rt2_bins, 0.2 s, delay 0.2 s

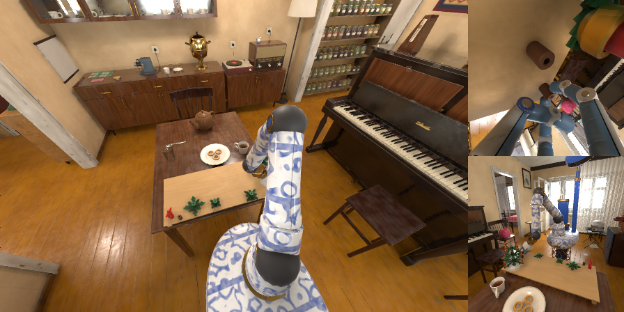R 386 -239 52, -12 -63 -77, -14 -75 64, 24, tips 0 29 103, 14 7 146, -14 6 146. Base. Head -18 47. Camera 16 126 778, 65 -21 -73, -31 -95 0

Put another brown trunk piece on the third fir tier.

0 132 130 151 128 128 128 239 128 128 128 128 128 128 128 128 128 128 128 128 128 128
